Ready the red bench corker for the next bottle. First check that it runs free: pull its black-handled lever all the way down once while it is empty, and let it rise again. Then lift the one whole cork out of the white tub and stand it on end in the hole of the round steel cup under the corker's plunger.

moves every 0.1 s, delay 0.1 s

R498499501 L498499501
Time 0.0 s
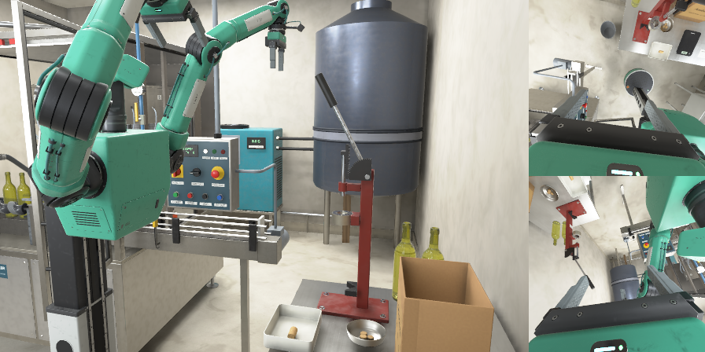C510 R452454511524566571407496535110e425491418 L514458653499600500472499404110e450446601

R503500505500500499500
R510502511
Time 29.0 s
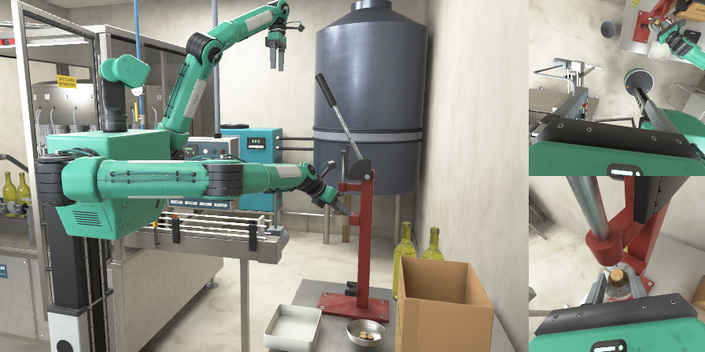C510 R569580589569562538549500413041e476536493 L514458654499600499472499404110e450445601

R470482483500500500516
R465483480
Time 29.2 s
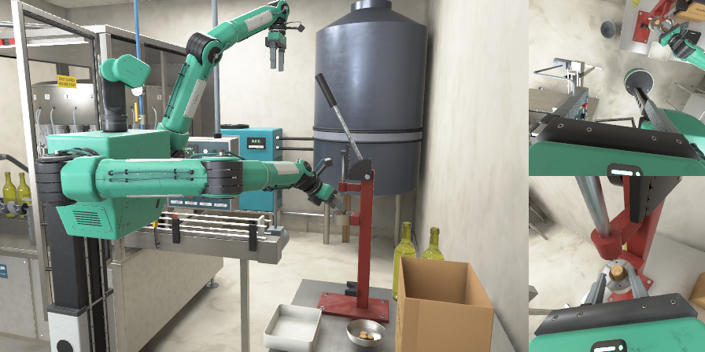C510 R565577586569562538548500413044e476533488 L514458654499600499472499404110e450445601

R463485480500500500513
R462487480
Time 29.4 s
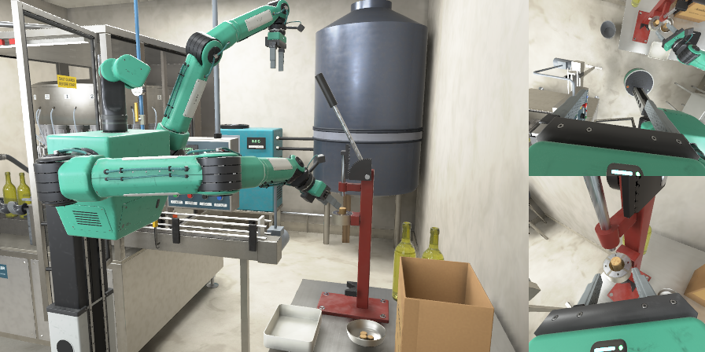C510 R559574582569562538548500413057e475530480 L514458653499600499472499404110e450445601

R462488480500500500512
R464488481
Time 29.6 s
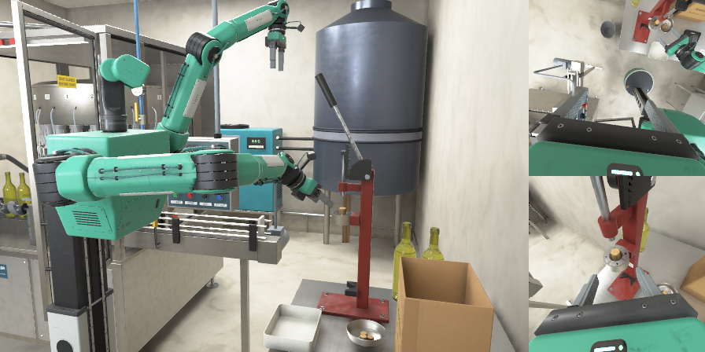C510 R551571578569561538548499412070e474528473 L514458653499600499472499404110e450445601

R466489482500500501506
R473491485
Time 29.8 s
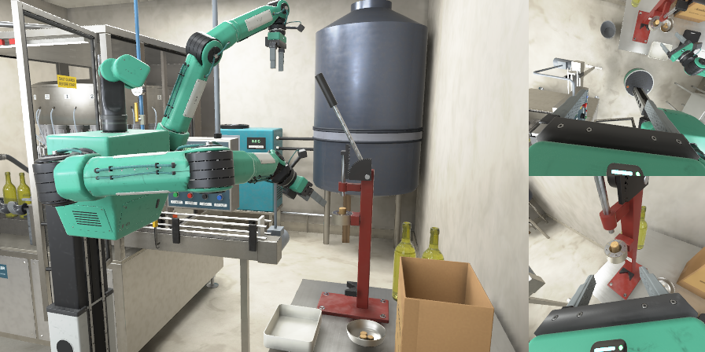C510 R544569574569561538548499412082e472526467 L514458653499600499472499404110e450445601

R480494489
R489497494
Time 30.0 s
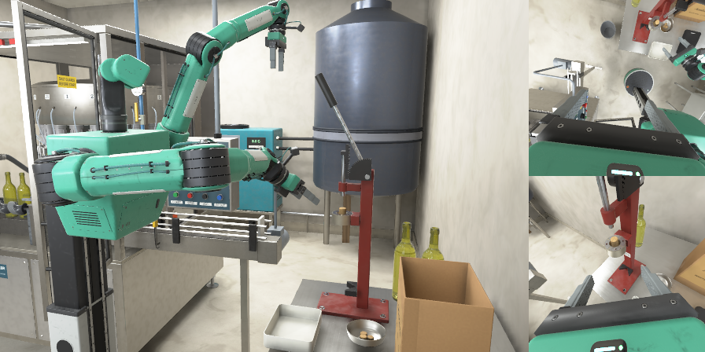C510 R538567571569562538548500412088e470524462 L514458653499600499472499404110e450445601

hold
R499499500
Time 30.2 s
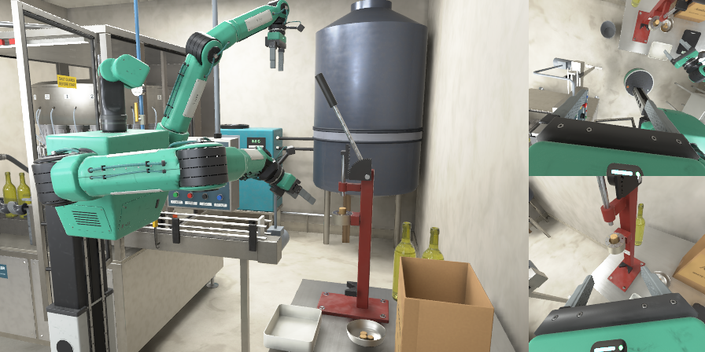C510 R535566569569562538548500412088e470523460 L514458653499600499472499404110e450445601

hold
hold
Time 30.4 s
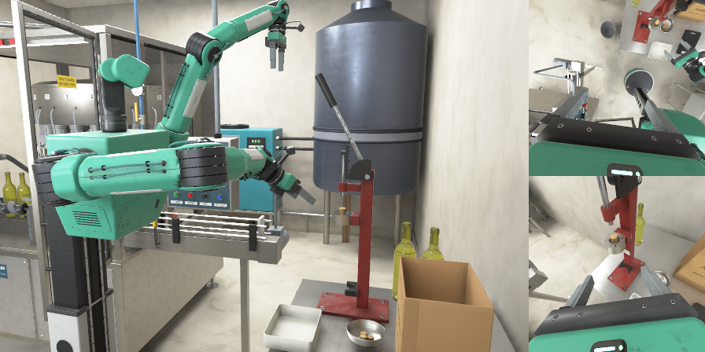C510 R535566569569562538548500412088e470523460 L514458653499600499472499404110e450445601

hold
hold
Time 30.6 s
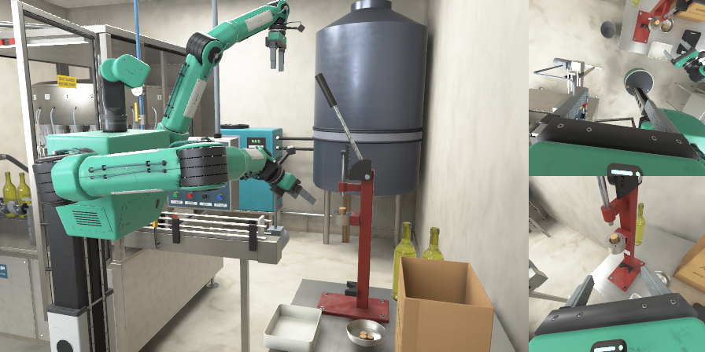C510 R536566570569562538548500412088e470523460 L514458654499600499472499404110e450445601

hold
hold
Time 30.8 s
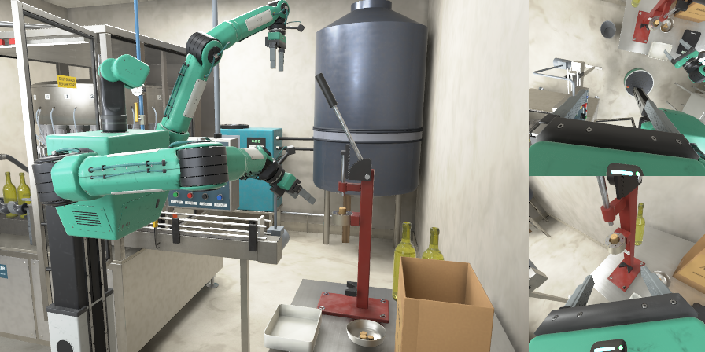C510 R535566569569562538548500412088e470523460 L514458653499600499472499404110e450445601

hold
hold
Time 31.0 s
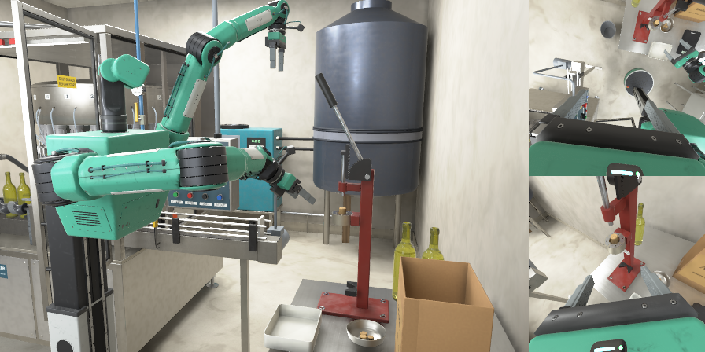C510 R535566569569562538548500412088e470523460 L514458653499600499472499404110e450445601

hold
hold
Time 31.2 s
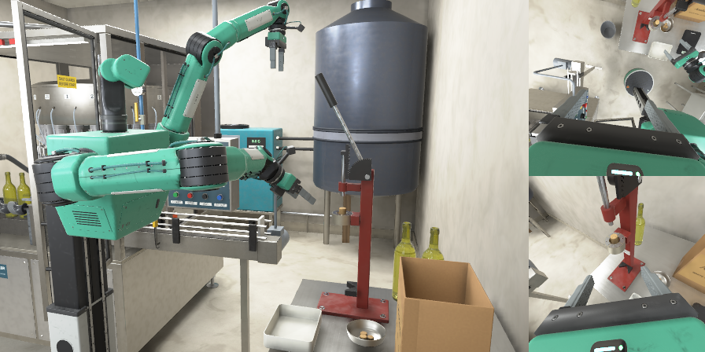C510 R535566569569562538548500412088e470523460 L514458653499600499472499404110e450445601

hold
hold
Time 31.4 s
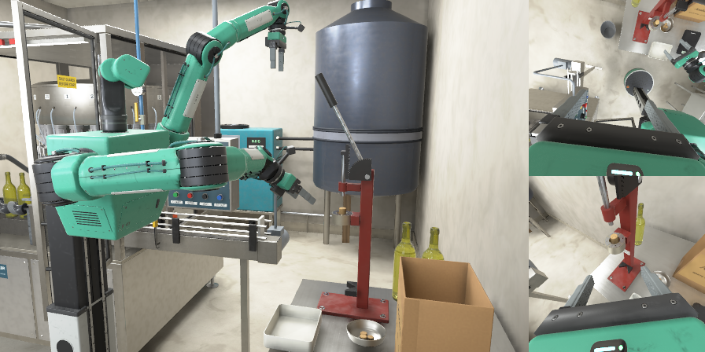C510 R535566569569562538548500412088e470523460 L514458653499600499472499404110e450445601

hold
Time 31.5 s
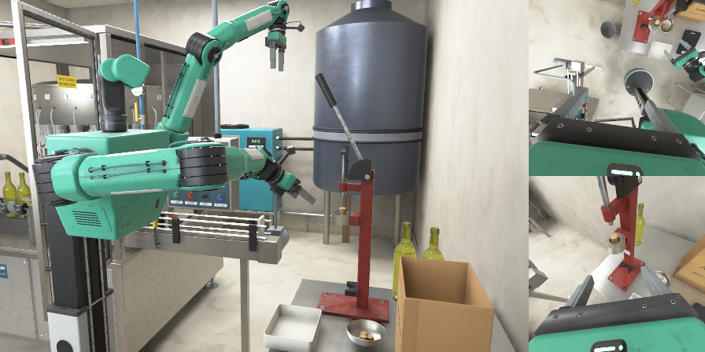C510 R535566569569562538548500412088e470523460 L514458653499600499472499404110e450445601

hold
hold
R498499499
done
